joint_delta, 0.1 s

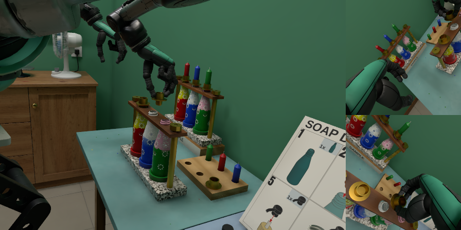R joints 116 41 -110 123 65 -92 95, 447 -141 256, -5 -20 -98, 95 -31 1, 21, tips 15 30 124, 23 66 125, 6 65 125, -10 42 56, -22 42 50. L joints 119 66 -107 116 94 -54 12, 477 170 306, 1 0 -100, -77 64 -1, 39, tips 15 -20 125, 24 -74 125, 6 -74 125, -10 -41 66, -22 -39 59. Torso joints 296. Base. Camera -54 -694 435, 68 67 -31, 72 -69 9

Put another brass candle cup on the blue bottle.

R496498500502497502503486t501513496i499494498m500493497r500500500l501499500 L500501500501500500500499t500501500i500500500m500500500r500500500l500500500 B500500500
